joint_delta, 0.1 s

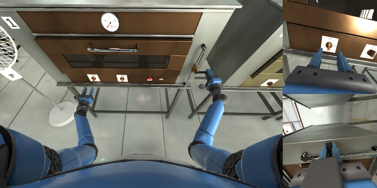R joints 33 11 93 69 -35 20, 660 -446 1177, 100 0 0, 0 -9 -100, 18. L joints 34 8 67 111 -36 64, 622 428 1010, 100 0 0, 0 -100 0, 47. Torso joints 821. Camera 102 1 1734, 55 1 -83, 2 -100 0

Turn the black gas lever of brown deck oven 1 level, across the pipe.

R499497494510503541482 L501500500500499500500
